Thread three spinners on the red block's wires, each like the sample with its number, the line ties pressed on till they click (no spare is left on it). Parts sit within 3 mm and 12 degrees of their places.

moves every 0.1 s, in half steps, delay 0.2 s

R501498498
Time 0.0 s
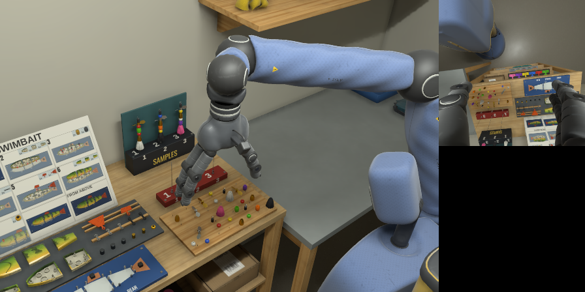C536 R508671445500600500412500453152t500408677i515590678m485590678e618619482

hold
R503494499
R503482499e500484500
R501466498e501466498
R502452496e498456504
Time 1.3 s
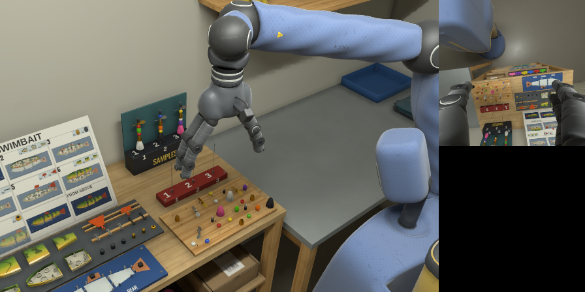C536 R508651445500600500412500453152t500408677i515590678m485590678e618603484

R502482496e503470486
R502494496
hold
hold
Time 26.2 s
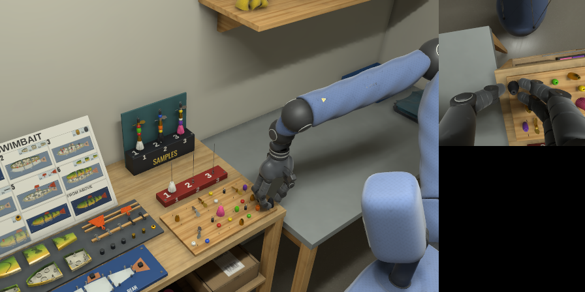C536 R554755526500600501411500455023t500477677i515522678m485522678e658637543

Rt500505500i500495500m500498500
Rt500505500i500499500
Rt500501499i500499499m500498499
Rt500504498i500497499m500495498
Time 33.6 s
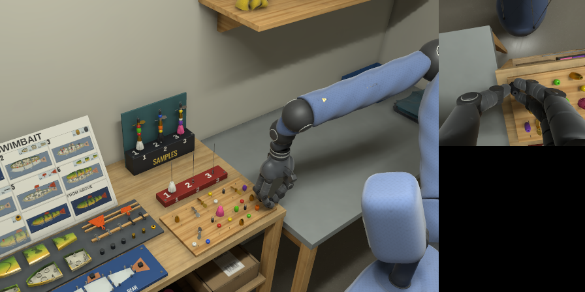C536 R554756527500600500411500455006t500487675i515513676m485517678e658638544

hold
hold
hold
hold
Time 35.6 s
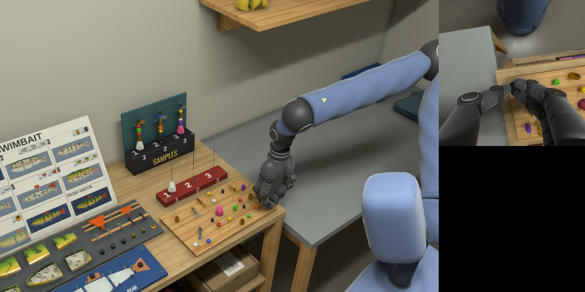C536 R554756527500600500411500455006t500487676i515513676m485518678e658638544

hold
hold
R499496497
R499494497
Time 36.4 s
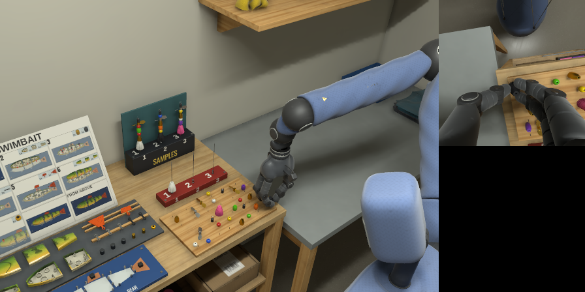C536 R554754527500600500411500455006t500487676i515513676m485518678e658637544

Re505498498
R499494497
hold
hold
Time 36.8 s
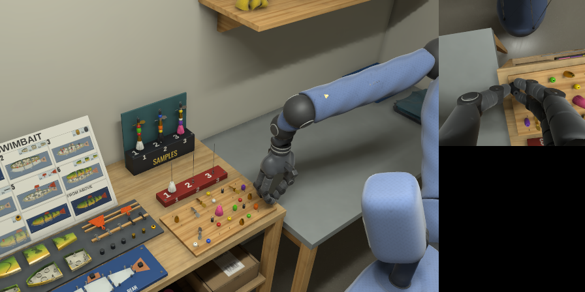C536 R554751527500600500411500455006t500487676i515513677m485518678e659635542

R499494497
R499490497
R499484497
R496478498
R486464502
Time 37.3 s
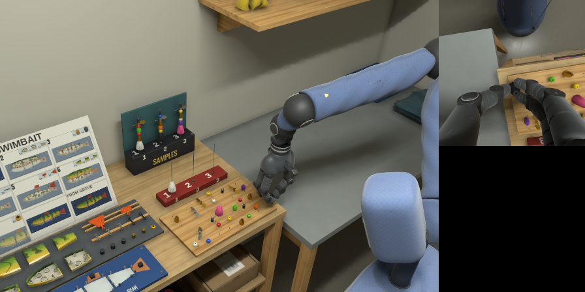C536 R554750527500600500411500455006t500487676i515513677m485518678e659635542

R470450507
R445446515e460474482
R422450522e437474482
R411452525e426478483
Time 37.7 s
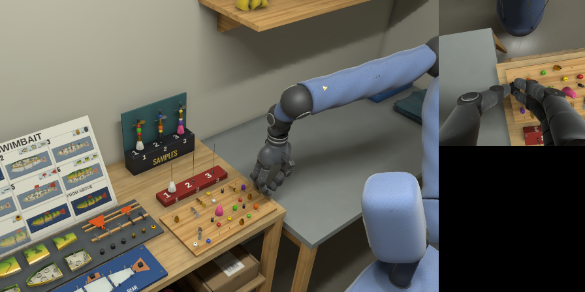C536 R551744528500600500411500455006t500487676i515513677m485518678e658632539

R411454527t500505498i500499499e423482484
R412454528t500504498i500500499e424482482
R412454528t500505498i500499499e421484479
R413452526m500494499e420486476
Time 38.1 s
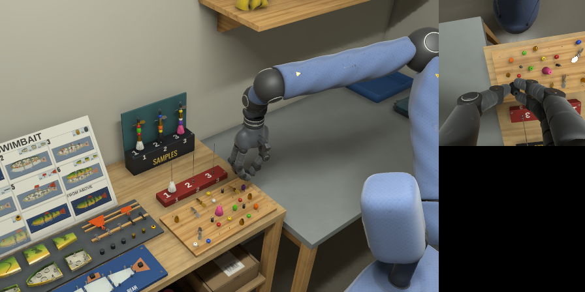C536 R531732534500600500411500455006t500487676i515513677m485518678e643627535

R411452527t500506497i500498499m500493498e417488474
R408456528e413490472
R411464527t500506498e409496472
R411476527m500492498e408504474
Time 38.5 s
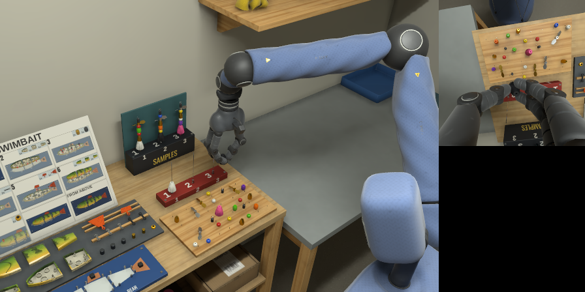C536 R512722541500600500411500455006t500487676i515513676m485518678e625623529

R416488525e412512479
R437498518e435514488
R462504510
Rt500505498i500499500m500493497
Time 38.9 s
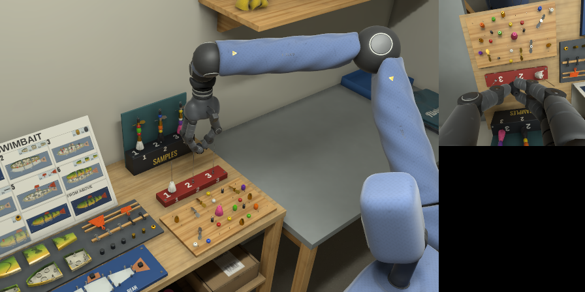C536 R493719547501600500411500455006t500487676i515513676m485518679e605623523

R496500498t500504499m500494498
hold
Rt500504498
hold
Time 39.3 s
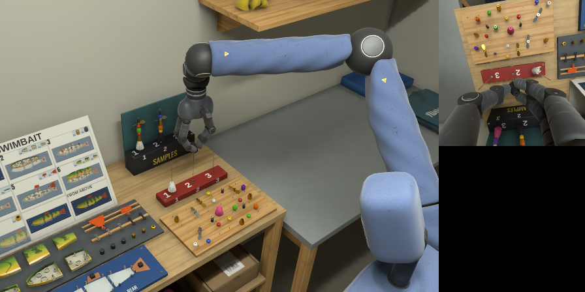C536 R490719548500600500411500455006t500487676i515513677m485518679e600624522

hold
R501500498
R501504498
R501508498
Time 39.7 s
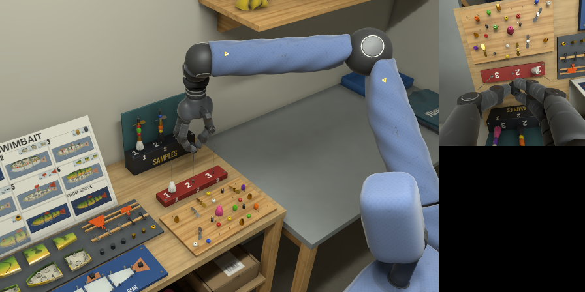C536 R490719548500600500411500455006t500487676i515513677m485518679e600624522

R501508498
R502506496
R499498497
Rt500505498
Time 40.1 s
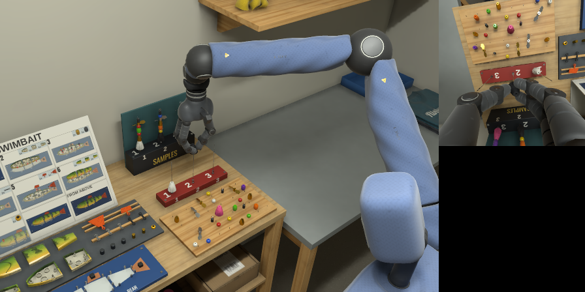C536 R490721548500600500411500455006t500487676i515513676m485518679e600625523

R499494497
Rm500493497
hold
hold
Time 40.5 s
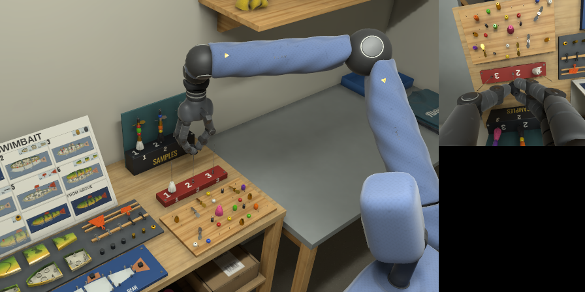C536 R490721548500600500411500455006t500487676i515513677m485518679e600625523

Rt500504498i500500501m500494498
R501494498
R501492498
R500494496t500504499
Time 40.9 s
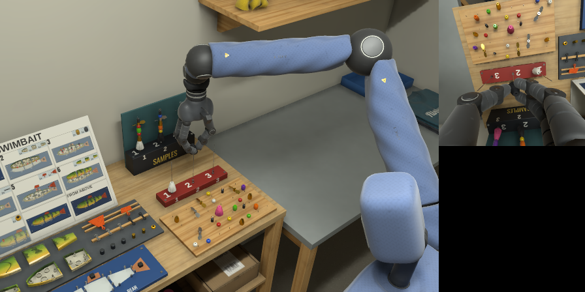C536 R490721548500600500411500455006t500487676i515513677m485518678e600625523

hold
R498502495
R500506496
R499508497
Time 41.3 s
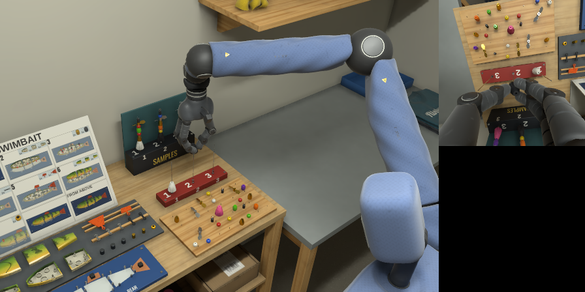C536 R491720548500600500411500455006t500487676i515513677m485518678e600624523

R499508497
hold
hold
hold
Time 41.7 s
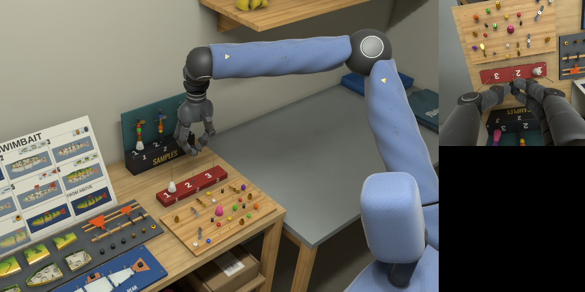C536 R491722548500600500411500455006t500487676i515513677m485518678e600625524

R502508496
R502522496
R501540498
R499554497
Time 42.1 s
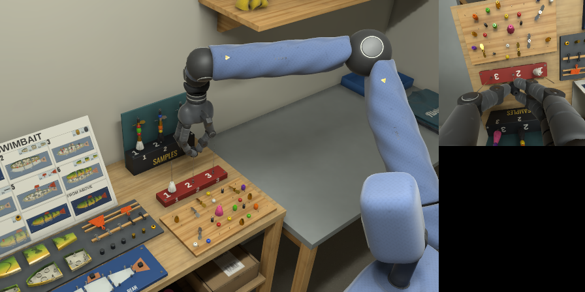C536 R491724548500600500411500455006t500487676i515513677m485518678e601626525

R499562497e495532529
R499564497e495532529
R500562496e494534530
R500560496e494534530
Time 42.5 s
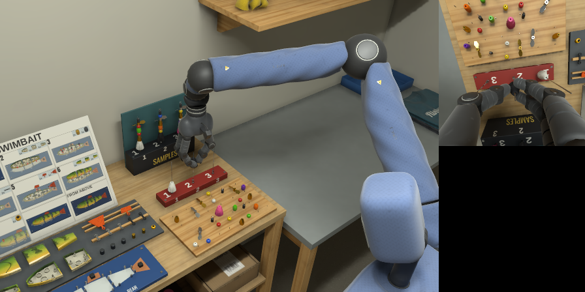C536 R491736548500600500411500455006t500486676i515512677m485517678e600631530

R501550498e493530523
R501534498t500504499m500496499e495522515
R499516497t500501500m500499500
Rt500499500m500501500
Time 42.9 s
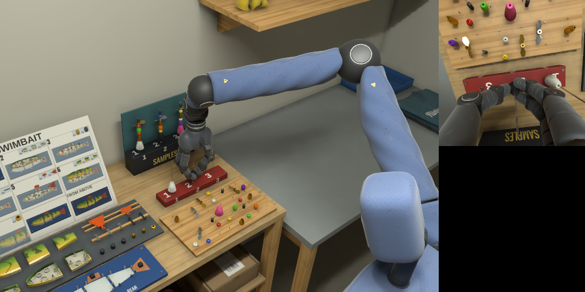C536 R491748548500600500411500455006t500486676i515513677m485517678e600637535

Rt500498500i500502500m500502500
Rt500496500i500504500m500503500
Rt500495500i500506500m500505500
Rt500492500i500511501m500508500
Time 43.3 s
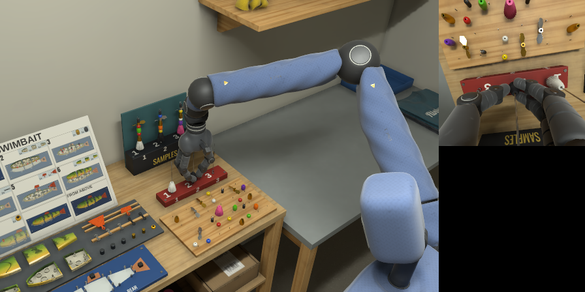C536 R491749548500600500411500455008t500485677i515513677m485519678e599638536

Ri500511501m500507499
Ri500505501m500501500
Rm500498500
Ri500499500m500497500
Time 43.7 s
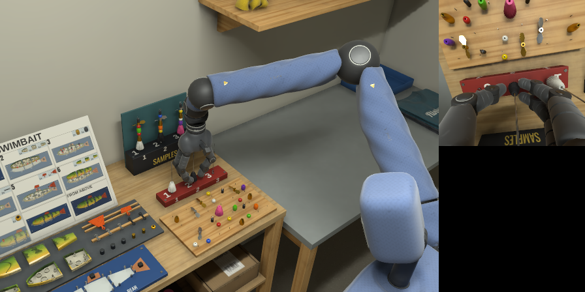C536 R491750548500600500411500455025t500477677i515523678m485526678e599638536

Rm500498500
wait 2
R502486496
R503470495
R505456485
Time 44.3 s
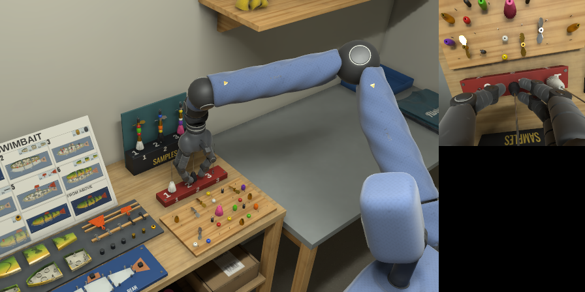C536 R491750548500600500411500455024t500476677i515523678m485523678e599638536

R513452470
R528464445e527476491
R540482419500498500500e538480499
R553504408500492500500e545490509
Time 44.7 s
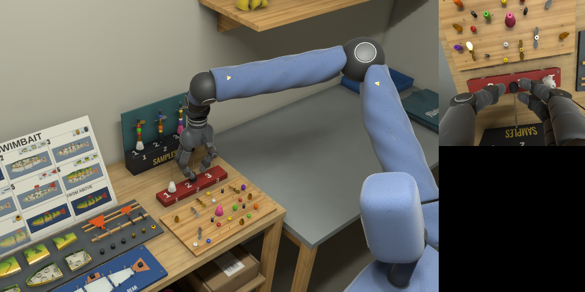C536 R492742545500600500411500455024t500476677i515523678m485523678e602634534

R559520409498486499500e545500513
R561534414498480499500e540506518
R559538422498478499500e535510520
R545530442498482499500e524508514
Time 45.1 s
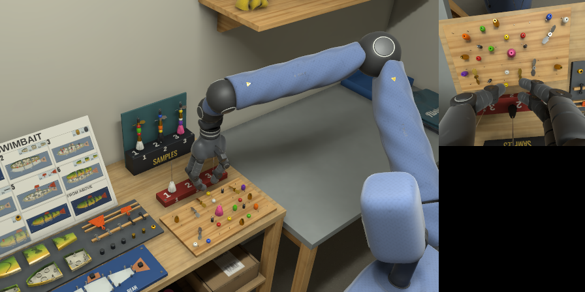C536 R503742528499600501413500450024t500476677i515523678m485523678e612631534

R530520462498486499500
R515510479498490499500
hold
hold
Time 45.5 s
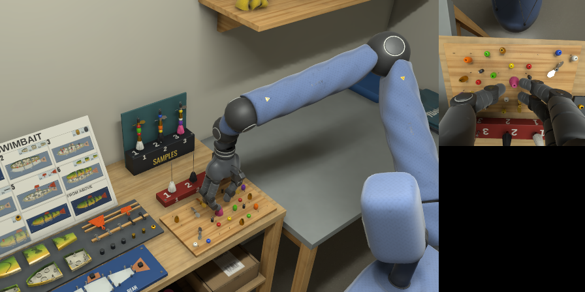C536 R513749516499600501421500439024t500476677i515523678m485523678e618631536

hold
R497486501
R495470502
R493446505
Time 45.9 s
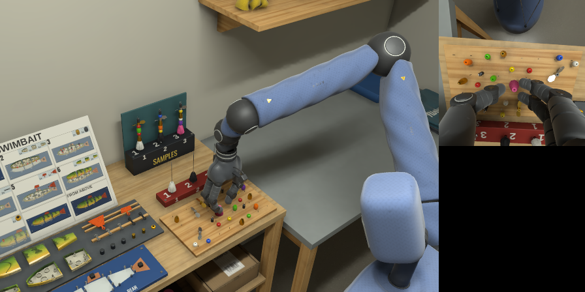C536 R514749515499600500422500437024t500476677i515523678m485523678e618632537

R489428508e506472474
R489432508e504472473
R493452505e500482482
R496476503e499492493
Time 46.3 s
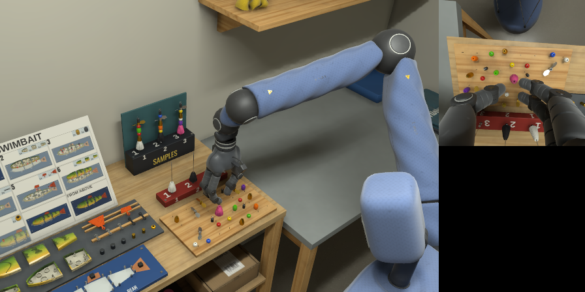C536 R512739517499600500422499437024t500476677i515523678m485523678e620627533

R498492499
hold
hold
hold
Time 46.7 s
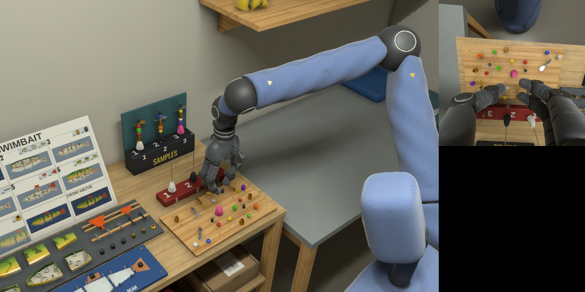C536 R511733518499600500422500437024t500476677i515523678m485523678e621624530

hold
R497498496
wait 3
R502510496
R504526493
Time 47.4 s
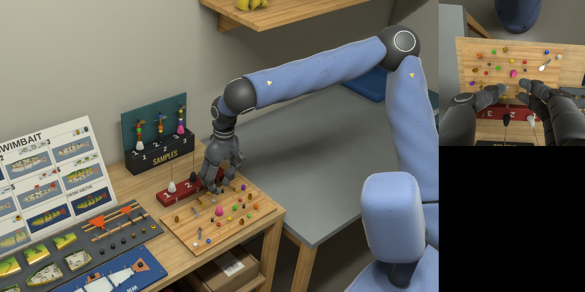C536 R511733518500600500422500437024t500476677i515523678m485523678e620624530

R503552490
R504568488e486534529
R505562489e488530523
R504542491e491522518
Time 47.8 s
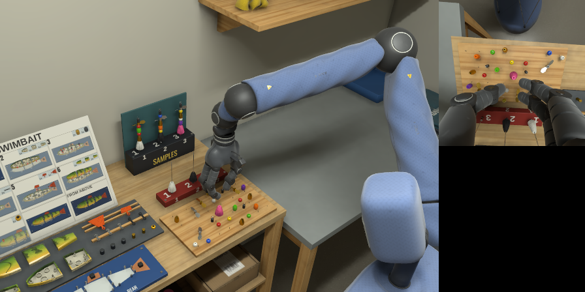C536 R511739517500600500422500437024t500476677i515523678m485523678e619627533

R501520494500500500500
hold
hold
hold
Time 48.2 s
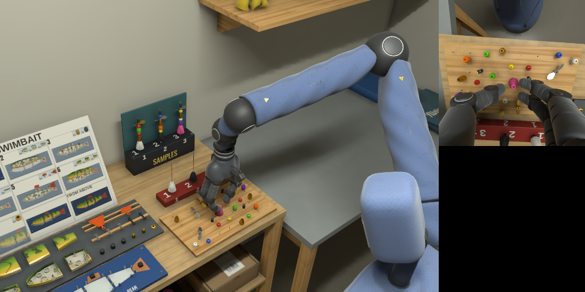C536 R512749516500600500422500437024t500476677i515523678m485523678e617632536

R501504498
R501512498
R499520497
R499522497
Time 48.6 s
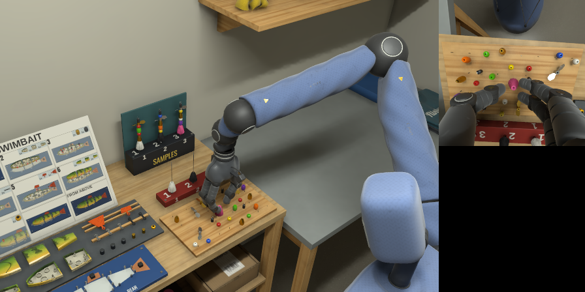C536 R512751516500600500422500437024t500476677i515523678m485523678e617632537

R499518497
R501512498
hold
R499500497
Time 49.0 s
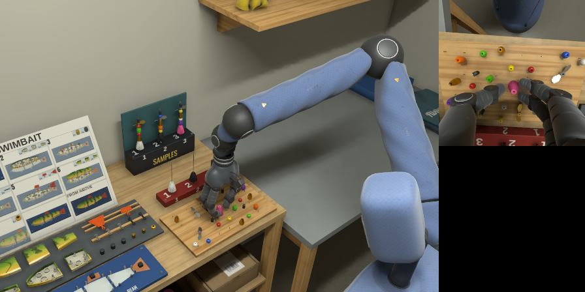C536 R512755516500600500422500437024t500476677i515523678m485523678e615635539

Rt500505500i500496500m500495500
Ri500495500
Rt500505500m500495500
Rt500505500i500495500m500494500
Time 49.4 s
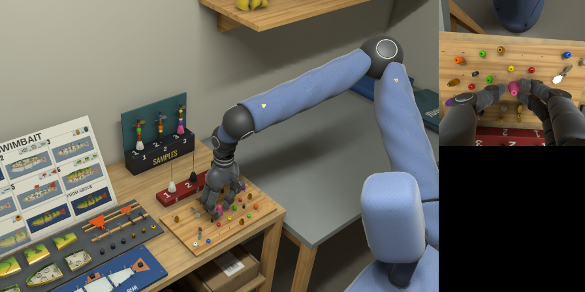C536 R512756516500600500422500437020t500478677i515521678m485521678e615635539

Rt500505500i500495500m500495500
Rt500505500i500495500m500494500
Rt500501500i500499500m500499500
Rt500504498i500497499m500497499
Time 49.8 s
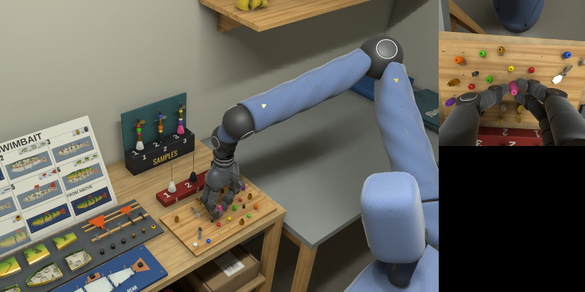C536 R512756516500600500422500437010t500483677i515517678m485515679e615635539

Rt500507497i500495498m500495498
Rt500509496i500494497m500494497
hold
Ri500493498m500494498
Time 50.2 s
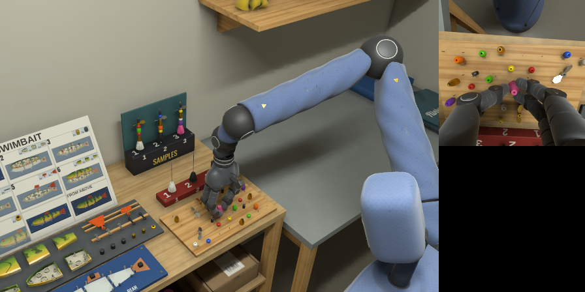C536 R512756516500600500422500437008t500484677i515516678m485514678e615635539

Rt500508497i500493498
hold
hold
R499494497
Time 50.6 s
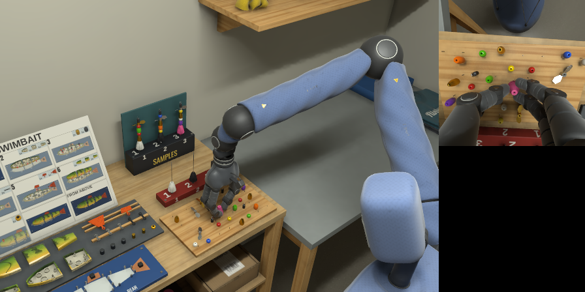C536 R512756516500600500422500437007t500485676i515516678m485514678e615635539

R499490497
R499484497
R500476500e508488493
R499454515e516480486
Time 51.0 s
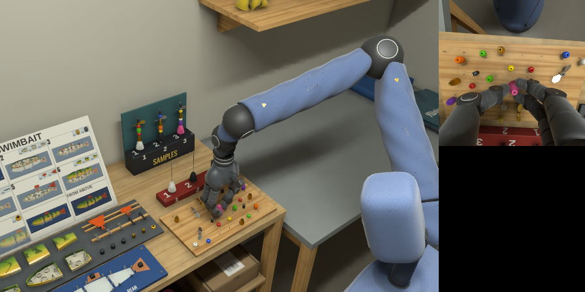C536 R512755516500600500422500437007t500485676i515516678m485514678e615635539

R496434534e520476483
R491424558e519476480
R489424575e512476481
R488426581e505478480
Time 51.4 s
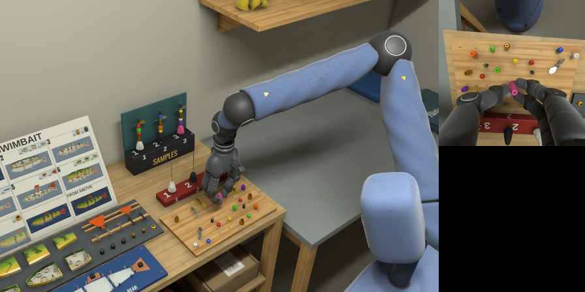C536 R512744521500600500422500437007t500485676i515516678m485514678e619631536

R488426583e498478477
R488428581e488478474
R488430583e482480473
R488444586e473486478
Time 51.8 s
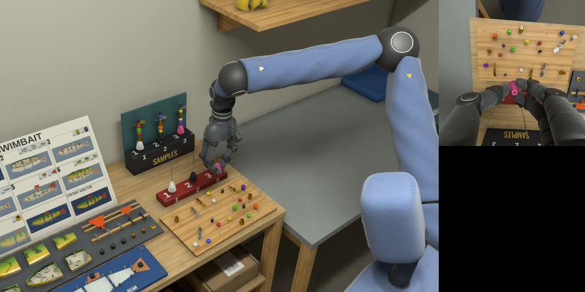C536 R509728539500600499422499437007t500485676i515516678m485514678e620625531

R489460584e469496487
R492482565e471504495
R496500540e480508504
R496504516e488508505
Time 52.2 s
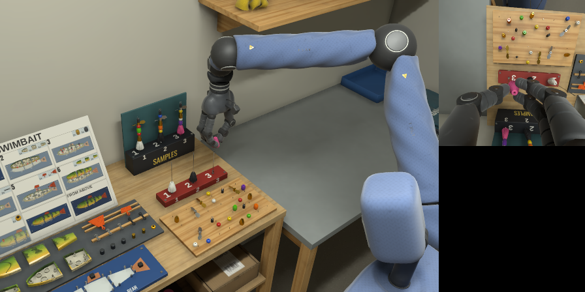C536 R507718558500600499422499437007t500485676i515516678m485514678e616622526

Re494504504
hold
hold
R499500497
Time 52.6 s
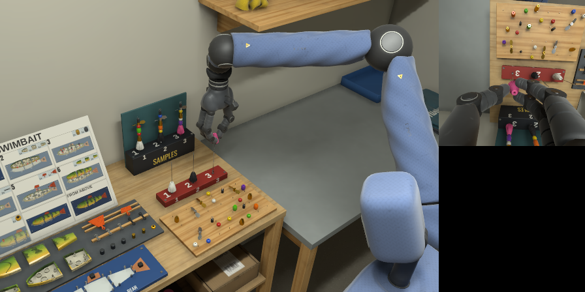C536 R507719562500600500422500437007t500485676i515516678m485514678e614623526

R502502496
R503506495
R502506496
R499506497
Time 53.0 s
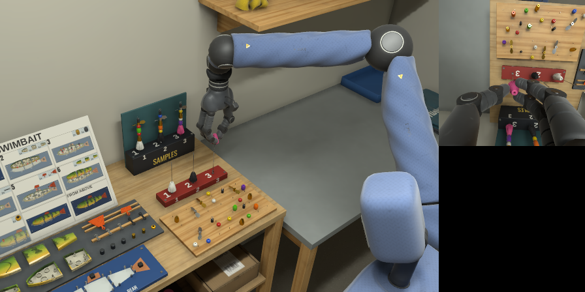C536 R507719561500600500422500437007t500485676i515516678m485514678e614623527

R499508497
R500508496
hold
hold
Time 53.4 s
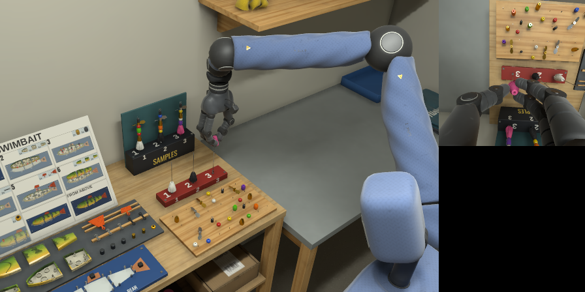C536 R507722561500600500422500437007t500485676i515516678m485514678e614624528

hold
R499508497
R501522498
R501540498
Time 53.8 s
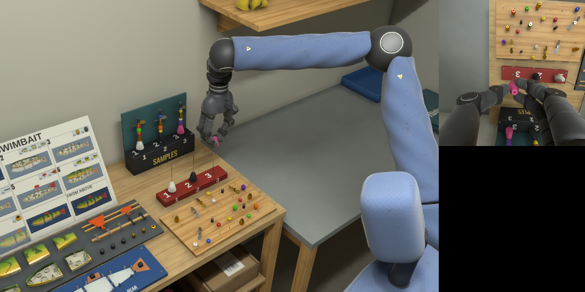C536 R507722561500600500422500437007t500485676i515515678m485514678e614624528

R501554498
R500562496e497530528
R500564496e496530527
R502564496e496534531
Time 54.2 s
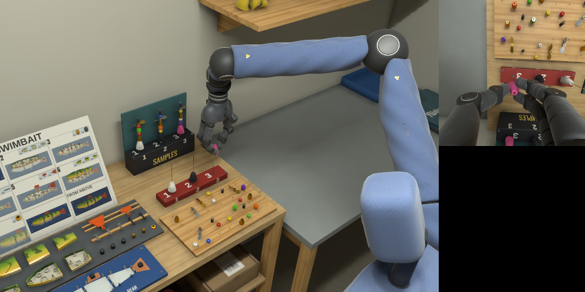C536 R507732562500600500422500437007t500485676i515515678m485514678e615628532

R501562498e496536531
R501552498e495530524
R502536496t500505498i500495498m500495498
R502516496t500502499i500498499m500498499
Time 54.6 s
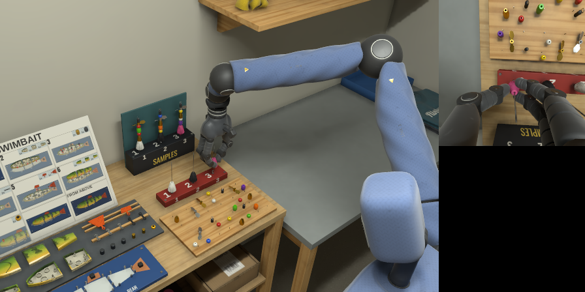C536 R507745562500600500422500437007t500485676i515515678m485514678e614634538

Rt500499500i500501500m500501500
Rt500498500i500502500m500502500
Rt500496500i500503500m500503500
R499498497t500495500i500504500m500504500
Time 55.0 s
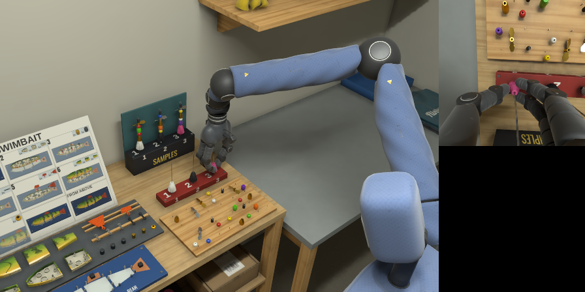C536 R507749562500600500422500437009t500484676i515516678m485515679e614636540

Rt500493500i500506500m500507499
Ri500504500m500507499
Rm500503500
hold
